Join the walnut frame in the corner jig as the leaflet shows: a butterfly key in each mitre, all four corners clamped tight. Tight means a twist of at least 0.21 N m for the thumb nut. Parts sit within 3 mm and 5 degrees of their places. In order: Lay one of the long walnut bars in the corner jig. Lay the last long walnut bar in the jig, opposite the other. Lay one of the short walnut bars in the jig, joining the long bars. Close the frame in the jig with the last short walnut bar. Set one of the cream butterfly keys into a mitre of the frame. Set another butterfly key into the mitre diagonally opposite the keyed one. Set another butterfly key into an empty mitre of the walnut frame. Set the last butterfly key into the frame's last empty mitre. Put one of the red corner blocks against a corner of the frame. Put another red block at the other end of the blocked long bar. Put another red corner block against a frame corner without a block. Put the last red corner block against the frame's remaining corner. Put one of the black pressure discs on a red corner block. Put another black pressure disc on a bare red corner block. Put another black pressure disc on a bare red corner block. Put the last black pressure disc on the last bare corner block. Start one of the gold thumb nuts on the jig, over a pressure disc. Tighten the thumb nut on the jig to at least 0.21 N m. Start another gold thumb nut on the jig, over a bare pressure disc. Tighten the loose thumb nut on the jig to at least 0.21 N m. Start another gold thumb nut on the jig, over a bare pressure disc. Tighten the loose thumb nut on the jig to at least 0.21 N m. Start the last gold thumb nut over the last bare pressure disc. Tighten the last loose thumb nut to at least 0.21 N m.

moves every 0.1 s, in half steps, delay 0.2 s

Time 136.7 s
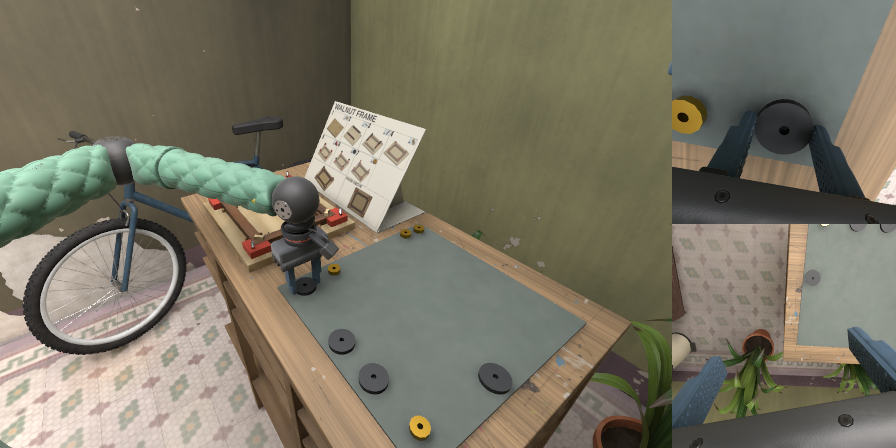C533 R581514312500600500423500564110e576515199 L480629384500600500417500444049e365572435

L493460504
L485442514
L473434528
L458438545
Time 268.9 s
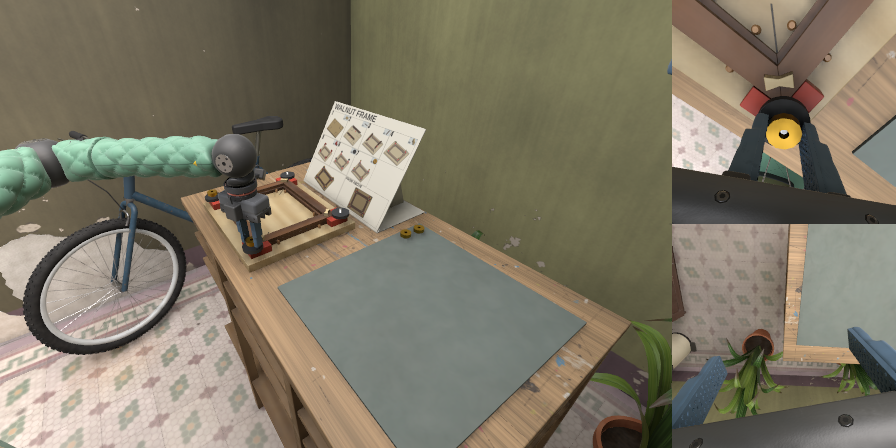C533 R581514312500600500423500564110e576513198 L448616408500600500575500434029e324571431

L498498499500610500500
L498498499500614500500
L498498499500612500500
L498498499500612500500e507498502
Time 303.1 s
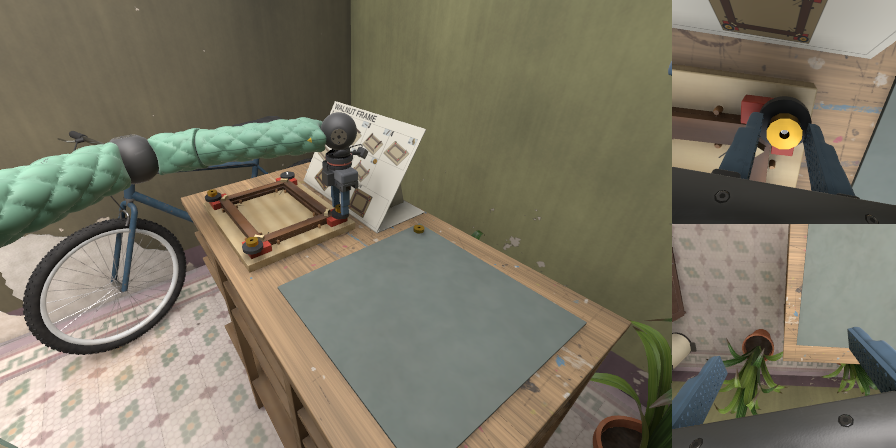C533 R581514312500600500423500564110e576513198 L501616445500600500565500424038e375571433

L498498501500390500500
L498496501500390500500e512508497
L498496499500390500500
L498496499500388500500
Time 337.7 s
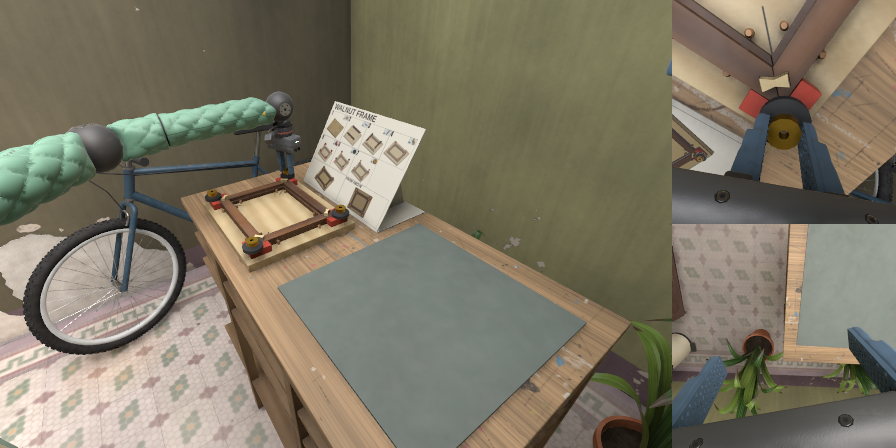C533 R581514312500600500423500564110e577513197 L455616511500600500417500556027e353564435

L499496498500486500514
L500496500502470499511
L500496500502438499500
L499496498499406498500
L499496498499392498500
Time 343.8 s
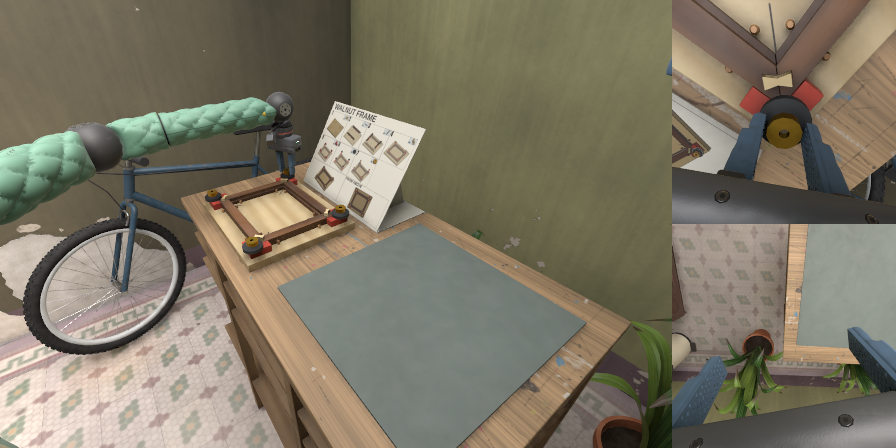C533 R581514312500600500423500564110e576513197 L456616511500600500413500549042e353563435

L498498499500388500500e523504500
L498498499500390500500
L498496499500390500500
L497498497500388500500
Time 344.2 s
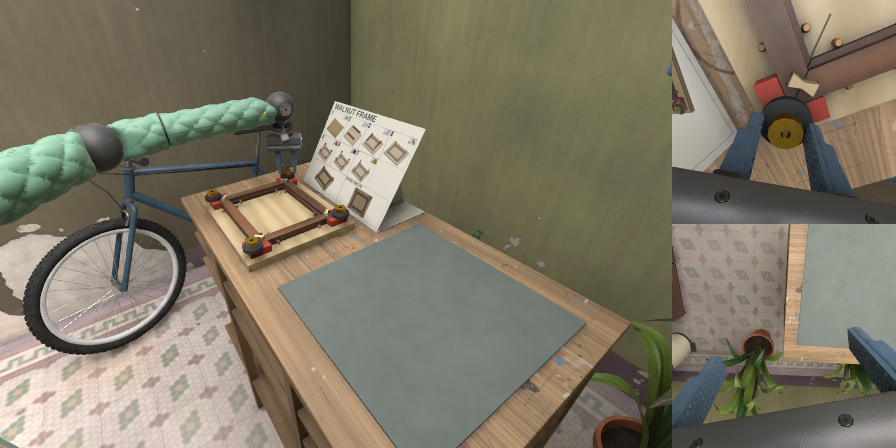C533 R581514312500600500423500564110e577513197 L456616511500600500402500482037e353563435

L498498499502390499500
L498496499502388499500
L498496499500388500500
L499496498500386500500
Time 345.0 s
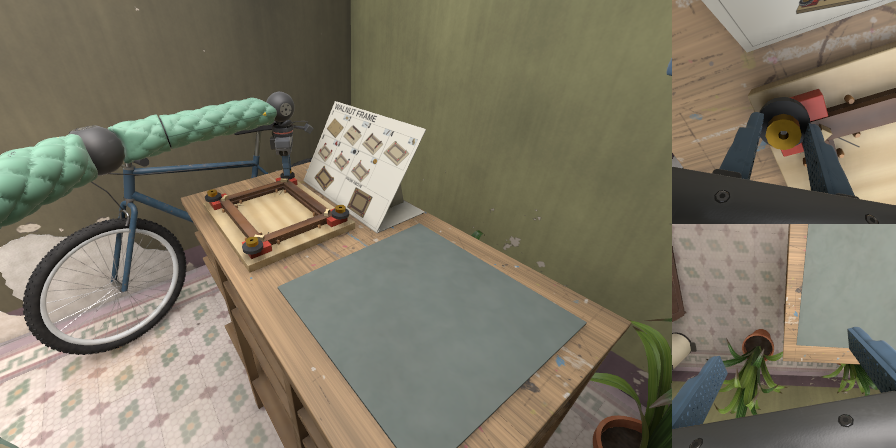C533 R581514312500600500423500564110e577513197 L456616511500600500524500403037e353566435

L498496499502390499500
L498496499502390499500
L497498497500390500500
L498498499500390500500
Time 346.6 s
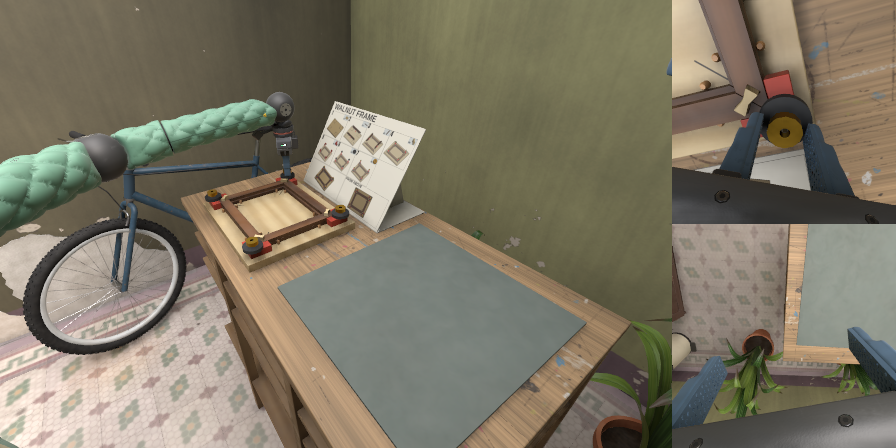C533 R581514312500600500423500564110e576513197 L456616511500600500481500598037e354570435

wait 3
L498496499
hold
hold
L498498499500512500463
L498498499500530500500
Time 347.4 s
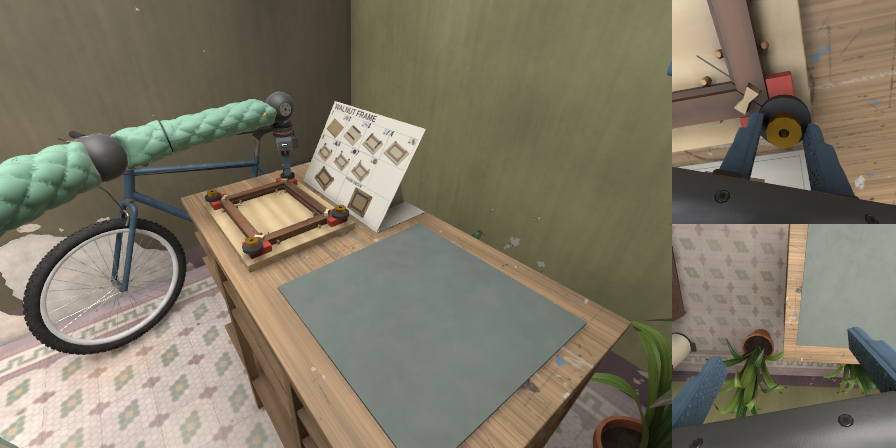C533 R581514312500600500423500564110e576513197 L456616511500600500480500598037e354570435

L498496499500564500500
L498496499500592500500
L498496499499608498500
L498496499499612498500
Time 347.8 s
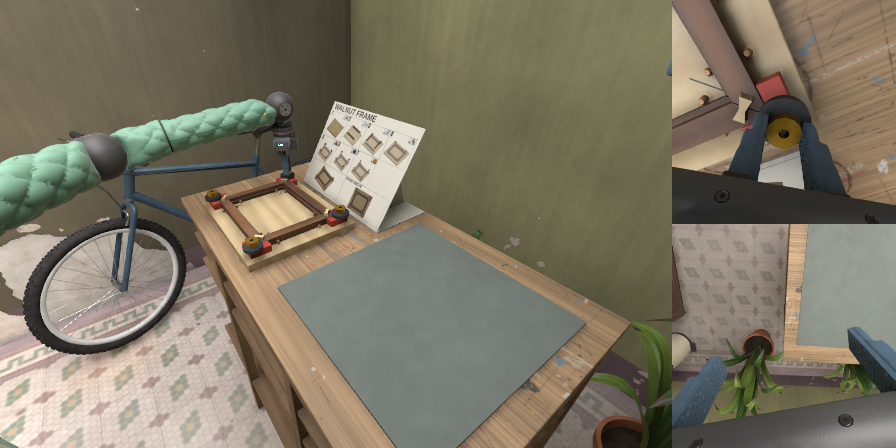C533 R581514312500600500423500564110e576513197 L456616511500600500523500597029e354569435

L498496499500612500500
L498496499502610499500
L498496499502610499500
L498496499500612500500
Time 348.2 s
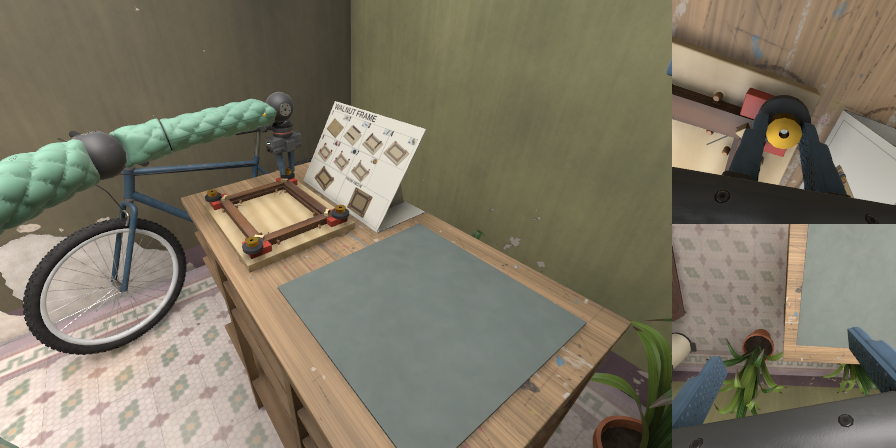C533 R581514312500600500423500564110e576513197 L456616511500600500586500551029e353568435

L498496499500610500500e523492502
L498496499500610500500
L498496499500610500500
L498496499500612500500
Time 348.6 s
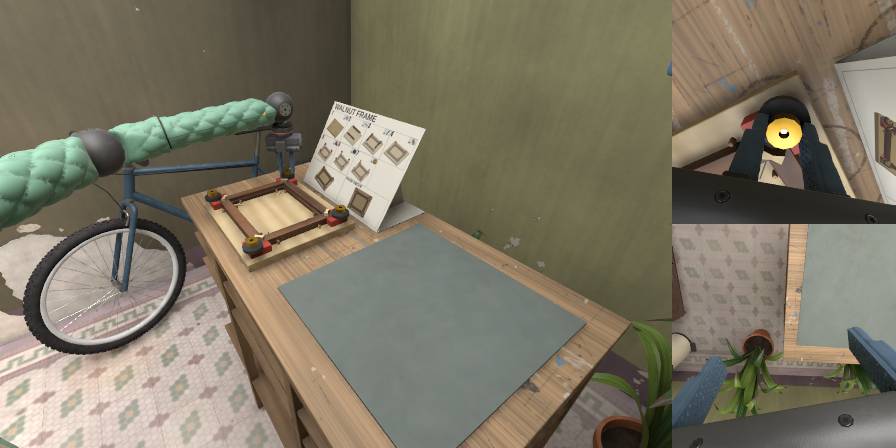C533 R581514312500600500423500564110e576513197 L456616511500600500596500472029e353566435

L498496499500612500500
L498496499500612500500
L498496499500612500500
L498496499500612500500
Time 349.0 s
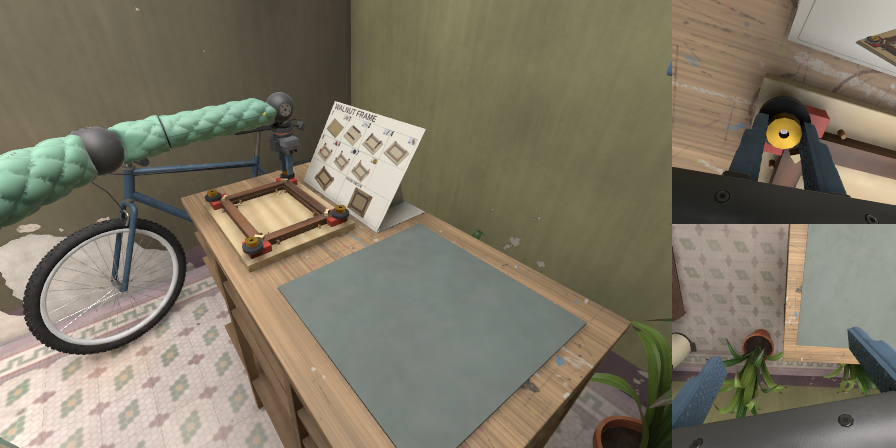C533 R581514312500600500423500564110e576513197 L456616511500600500545500411029e353565435

L498496499500612500500
L498496499500614500500
L498496499500610500500
L498496499500612500500
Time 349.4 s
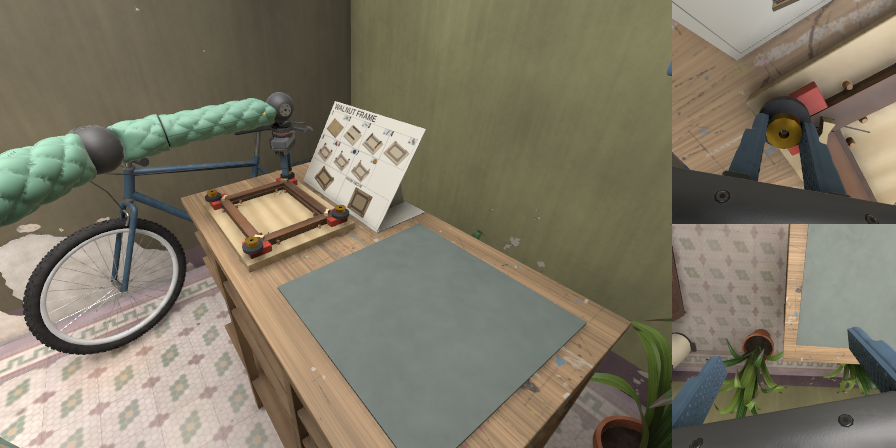C533 R581514312500600500423500564110e576513197 L456616511500600500465500406029e353565435

L498496499500612500500
L498496499500612500500
L498496499500610500500
L498496499500612500500
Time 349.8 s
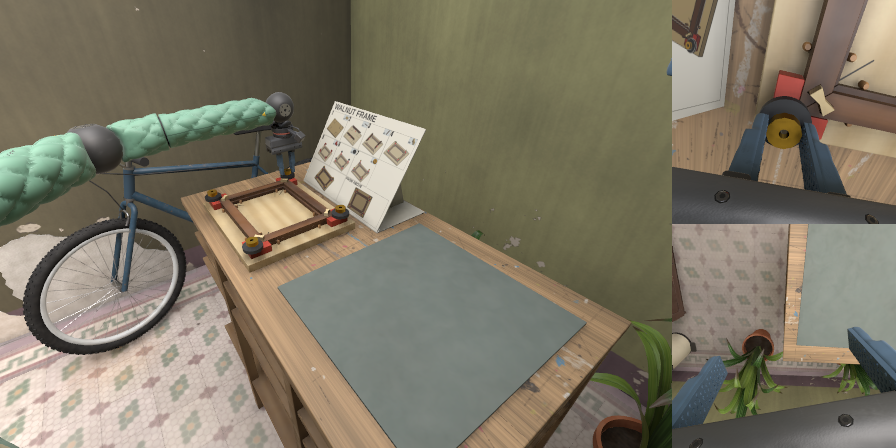C533 R581514312500600500423500564110e576513197 L456616511500600500408500460029e352564435

L498496499500612500500
L498496499500612500515
L498496499500574500509
L498496499500522500500
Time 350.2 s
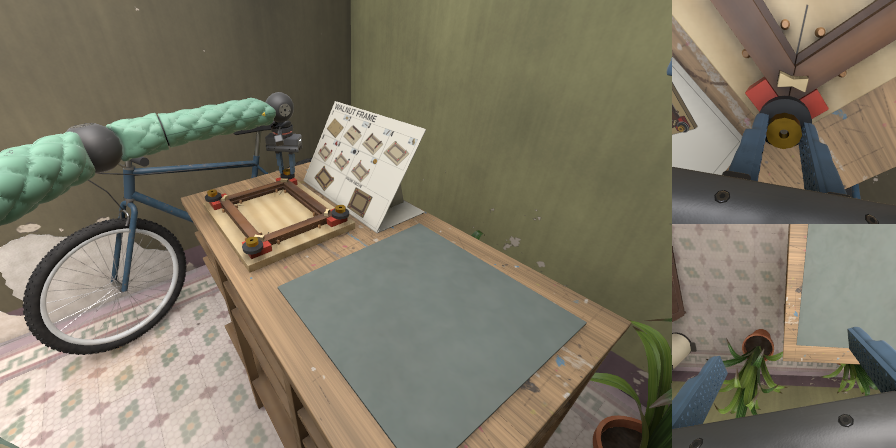C533 R581514312500600500423500564110e576513197 L456616511500600500408500540029e352564435

L498496499500462500500
L499498498500418500500e525500501
L499498498500394500500
L499496498500390500500
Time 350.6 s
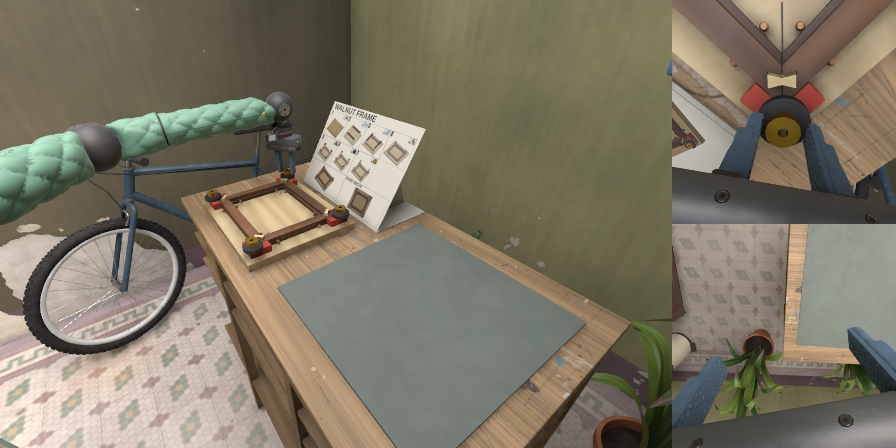C533 R581514312500600500423500564110e576513197 L455616511500600500403500524038e352563435

L498498499500390500500
L498498499500388500500
L497498497499390498500
L499496496499388498500
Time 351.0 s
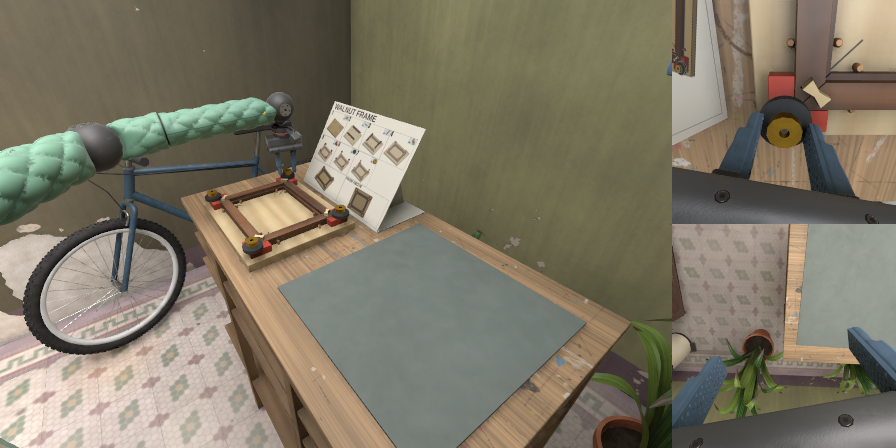C533 R581514312500600500423500564110e576513197 L455616511499600500416500446038e353564435

L498496499500388500500
L500496500500390500500
L498498499500388500500
L498498499500388500500
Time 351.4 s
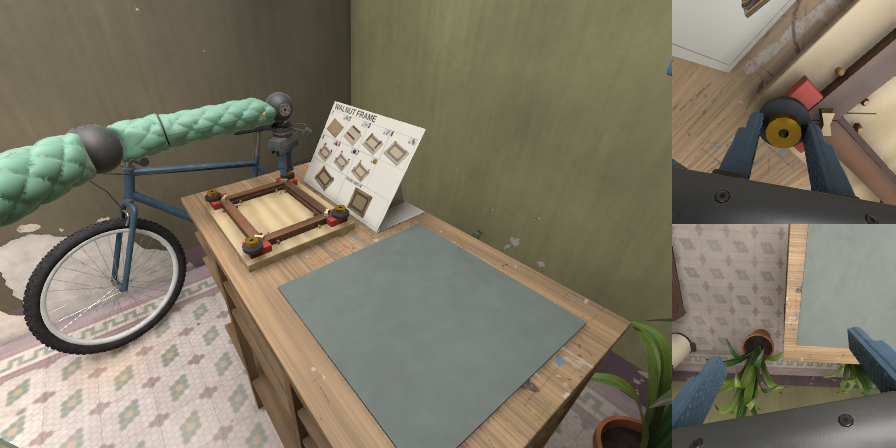C533 R581514312500600500423500564110e576513197 L456616511500600500482500402038e353565435

L498496499500388500500
L499496498500390500500
L498498499500388500500
L498498499500386500500
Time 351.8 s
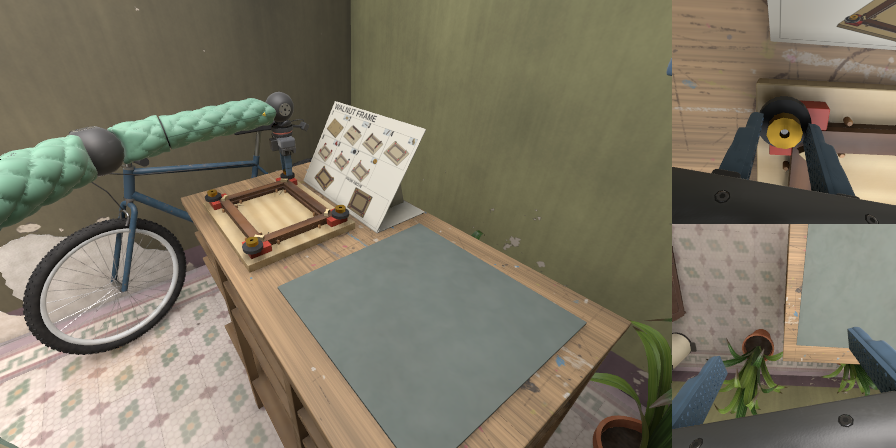C533 R581514312500600500423500564110e576513197 L456616511500600500559500419038e353566435

L498498499500388500500
L499496496501390502500
L499496498501390502500e525500499
L499496498500388500500
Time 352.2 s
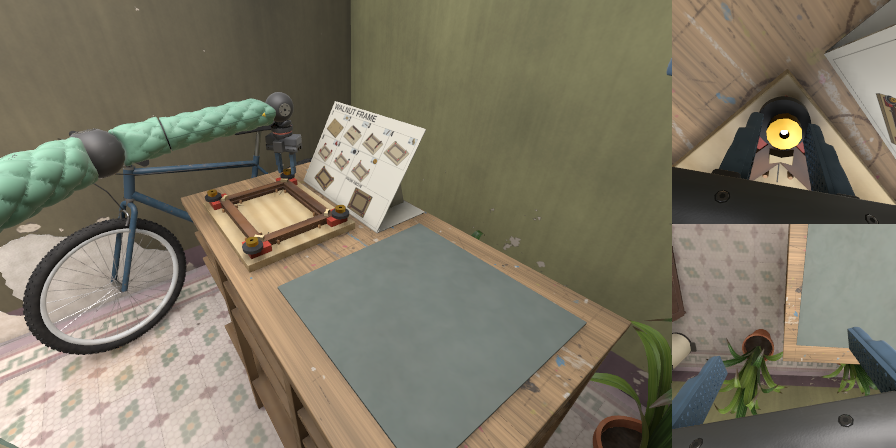C533 R581514312500600500423500564110e576513197 L455616511500600500599500488038e353567435

L498496499500390500500
L496500499500390500500
L498496499500390500500
L498496499500388500500
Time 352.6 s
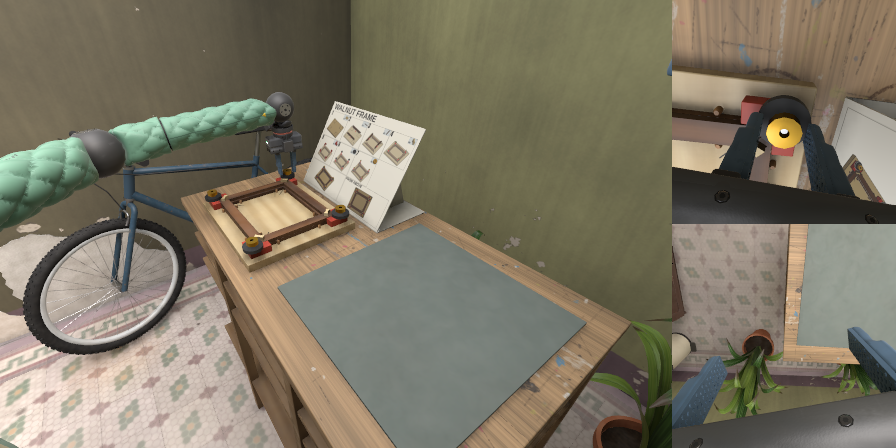C533 R581514312500600500423500564110e577513197 L456616511500600500577500564038e353567435

L499498498500390500500
L498498499500388500500
L498498499500406500462
L498496499500456500500
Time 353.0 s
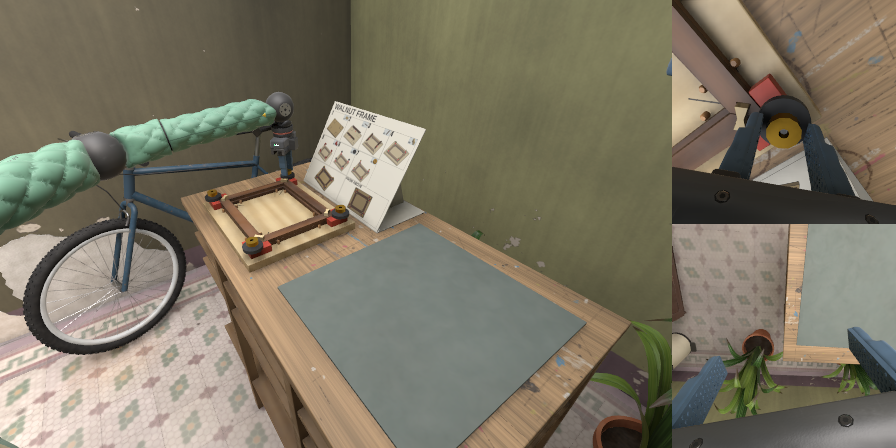C533 R581514312500600500423500564110e576513197 L456616511500600500506500600038e353569435

L498498499500516500500
L498496499500566500500
L498496499500596500500
L498496499500610500500
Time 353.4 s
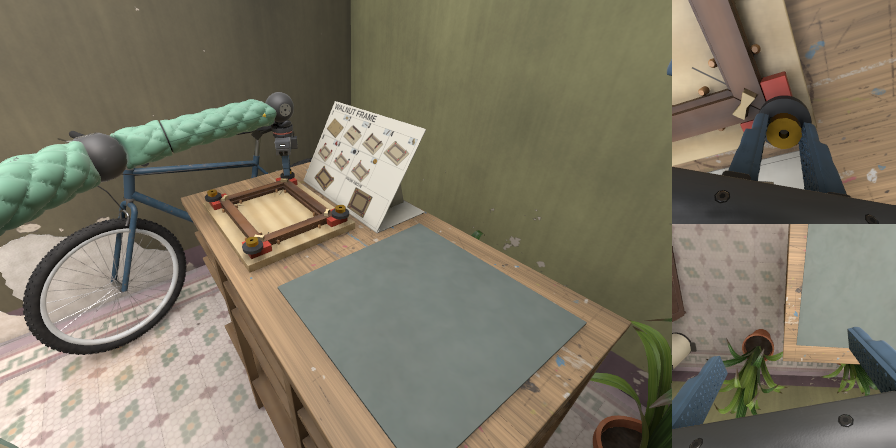C533 R581514312500600500423500564110e576513197 L456616511500600500507500600029e353569435

L498496499500610500500
L498496499500610500500
L498496499500608500500
L498496499500610500500
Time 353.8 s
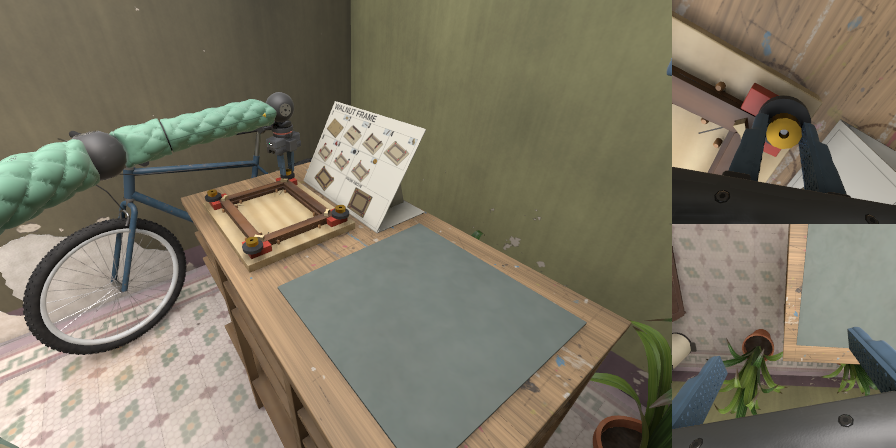C533 R581514312500600500423500564110e576513197 L456616511500600500576500565029e353568435

L498496499500608500500
L498496499500610500500
L498496499500608500500
L498496499500610500500
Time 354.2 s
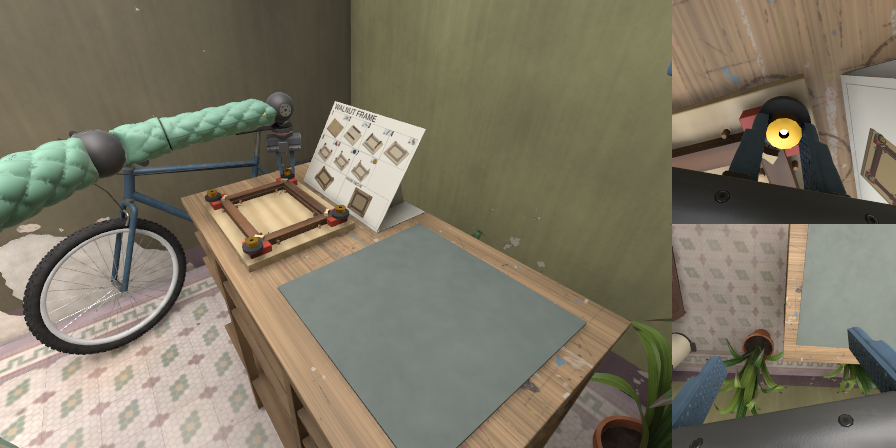C533 R581514312500600500423500564110e576513197 L456616511500600500600500490029e353567435

L498496499500610500500
L498496499500610500500
L498496499500608500500
L498496499500610500500
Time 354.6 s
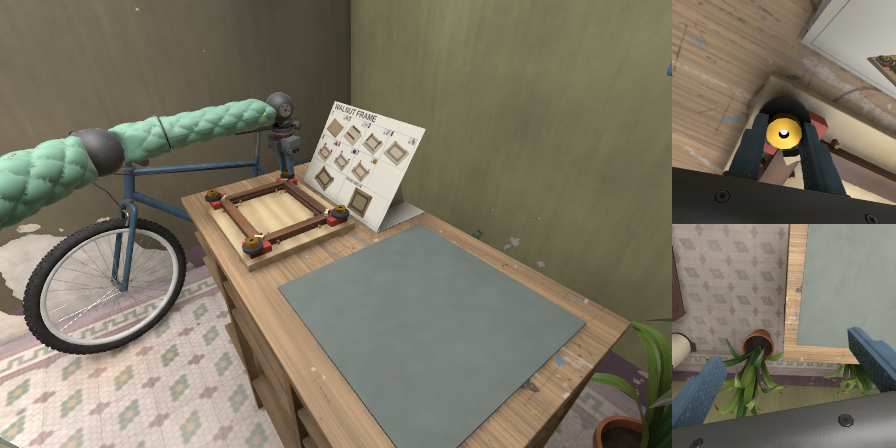C533 R581514312500600500423500564110e576513197 L456616511500600500562500422029e353566435

L498496499500610500500e523494502
L498496499500610500500
L498496499500606500500
L498496499500594500500
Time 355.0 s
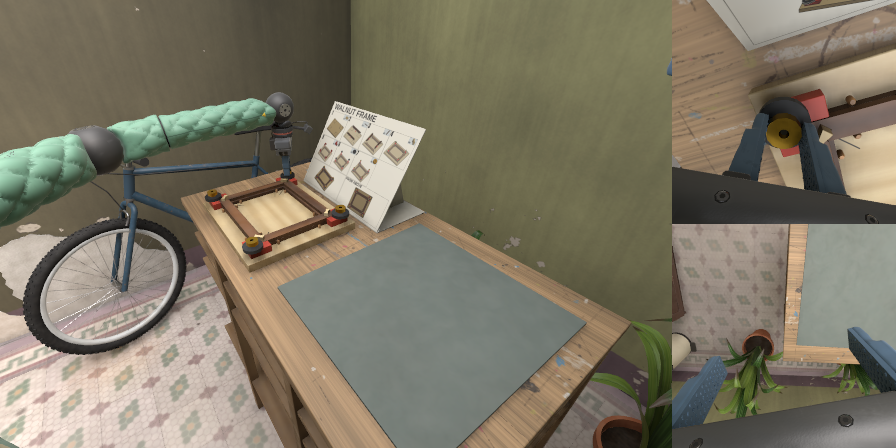C533 R581514312500600500423500564110e577513197 L456617511500600500486500401029e352565435

L499496498500584500500
L499498498500568500500
L499498498500556500500
L499498498500546500500
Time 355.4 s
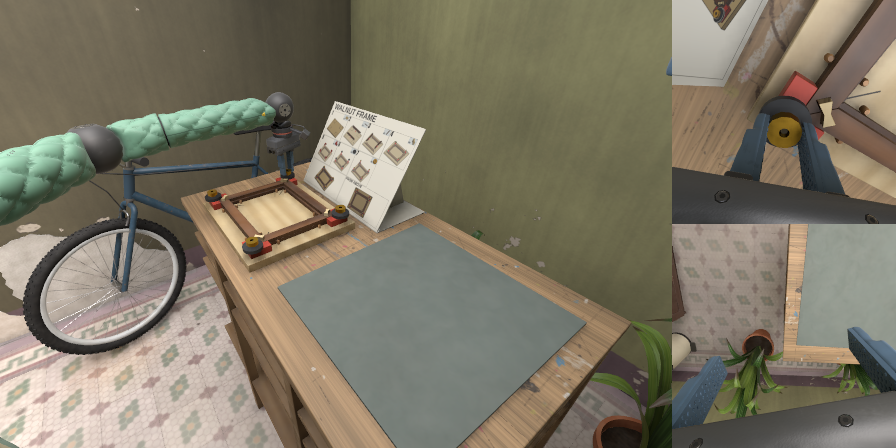C533 R581514312500600500423500564110e577513197 L455616511500600500432500427027e353564435

L499498498500534500500
L498498499500520500500
hold
hold
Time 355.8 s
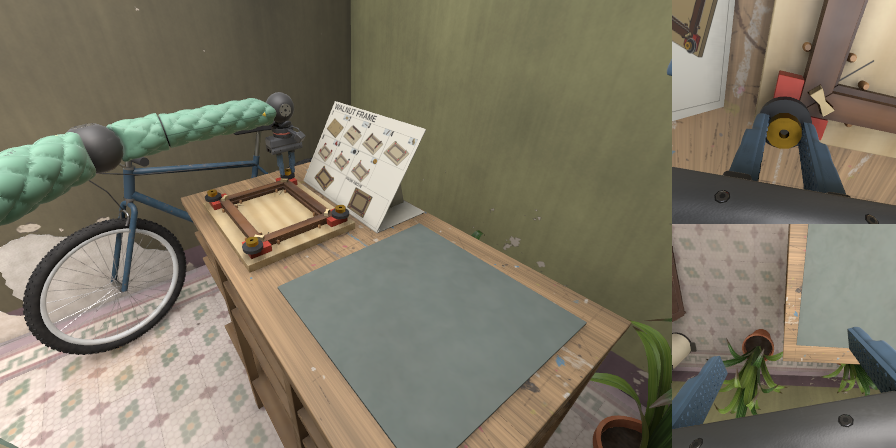C533 R581514312500600500423500564110e577513197 L456617511500600500416500446028e353564435

L498498499500502500515
L498498499500502500509
hold
hold
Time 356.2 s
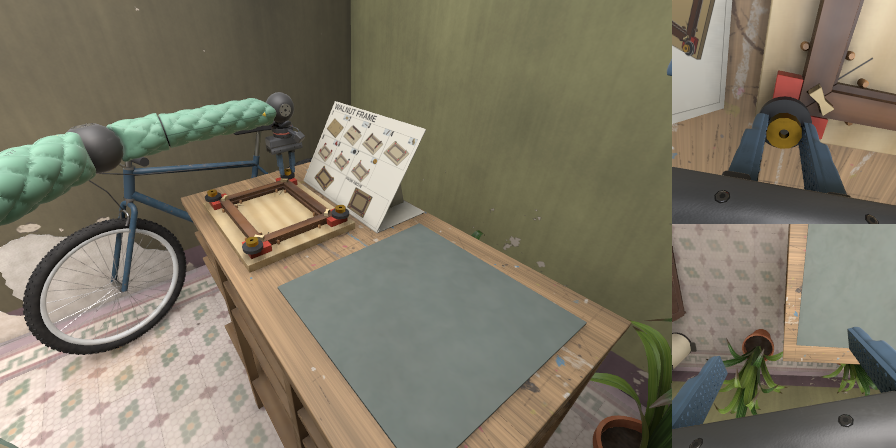C533 R581514312500600500423500564110e577513197 L455617511500600500416500446042e353564435

L499490498
L499474498
L497454497
L496430493
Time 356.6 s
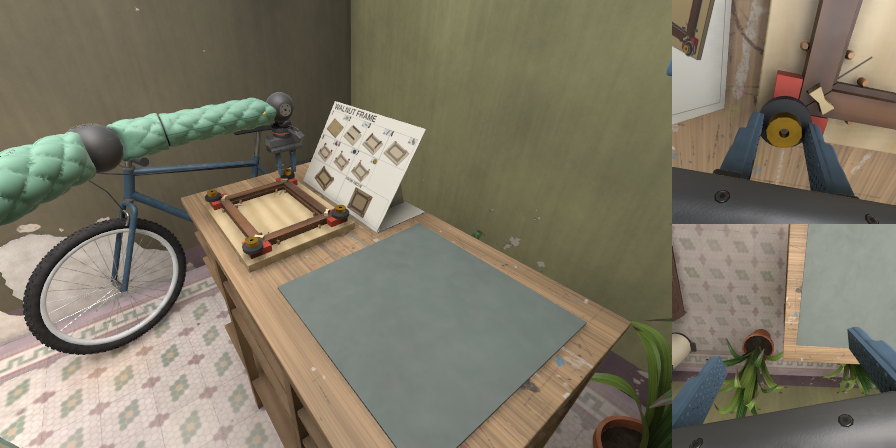C533 R581514312500600500423500564110e577513197 L456615511500600500415500447037e353563435

L496412485
L492406465
L485420446
L481432431
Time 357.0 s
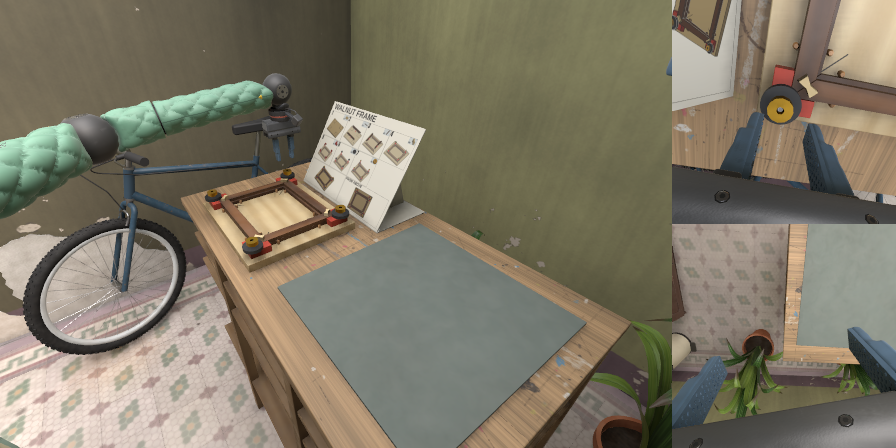C533 R581514312500600500423500564110e577513197 L455599507500600500415500447037e350557435

L482450426
L483464438
L489478460
L495490481
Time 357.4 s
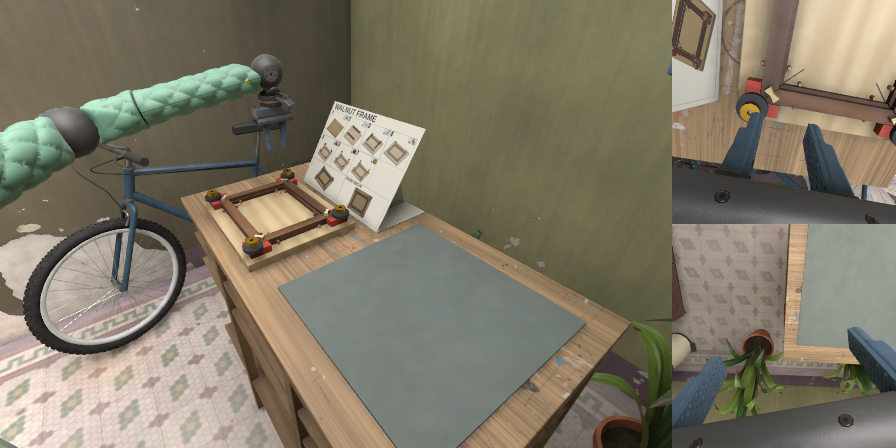C533 R581514312500600500423500564110e577513197 L451588494500600501415500447037e341554435

hold
hold
hold
hold
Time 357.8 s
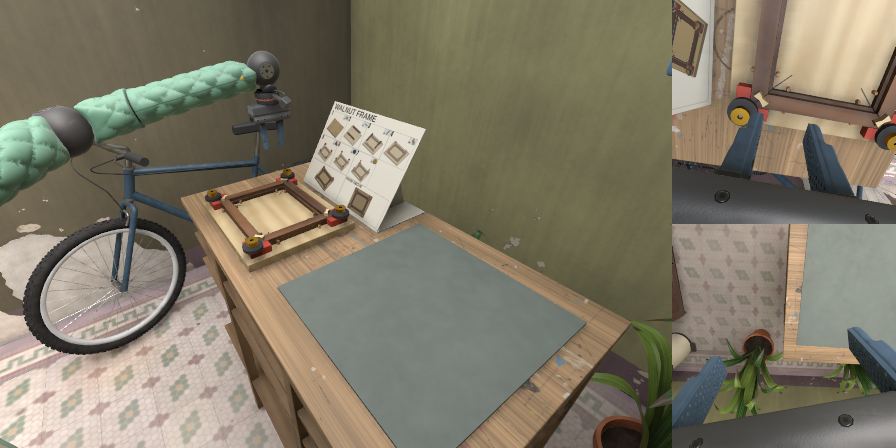C533 R581514312500600500423500564110e577513198 L451587491500600500415500447037e339554434

hold
hold
hold
hold
hold
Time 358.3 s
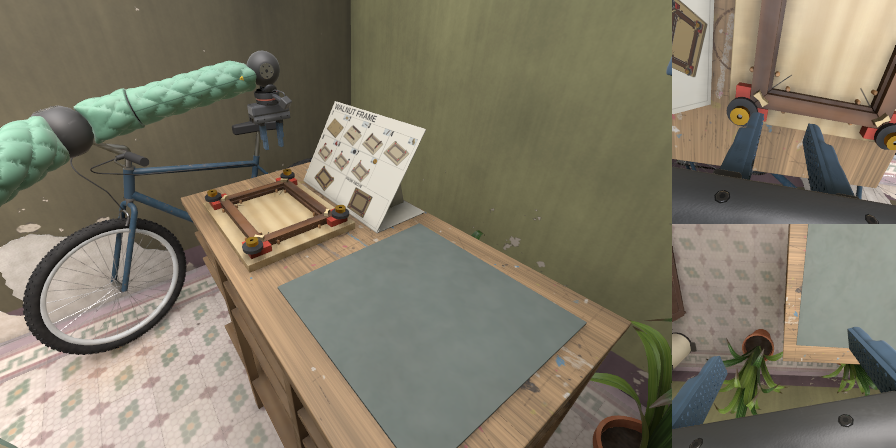C533 R581514312500600500423500564110e577513197 L451587491500600500415500447037e339554434

hold
hold
hold
hold
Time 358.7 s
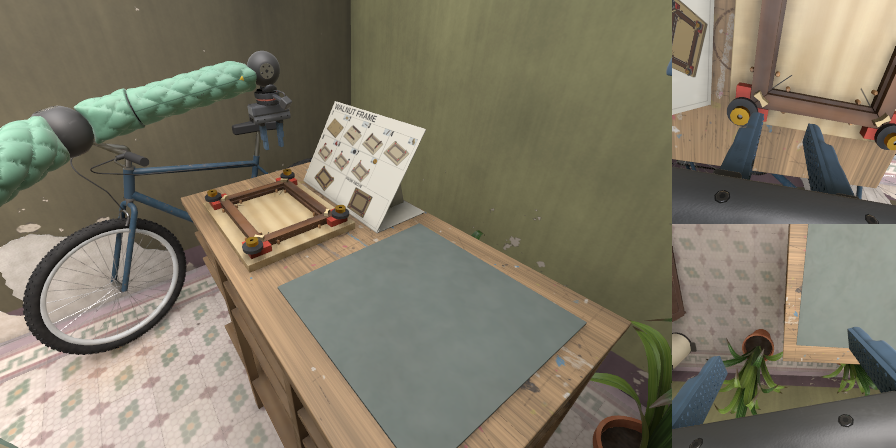C533 R581514312500600500423500564110e577513197 L451587491500600500415500447037e339554434

hold
hold
hold
hold
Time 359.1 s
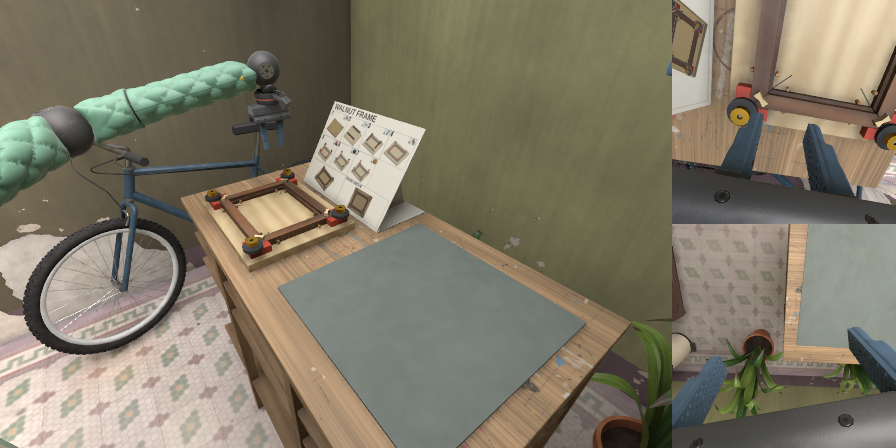C533 R581514312500600500423500564110e577513197 L451587491500600500415500447037e339554434

done
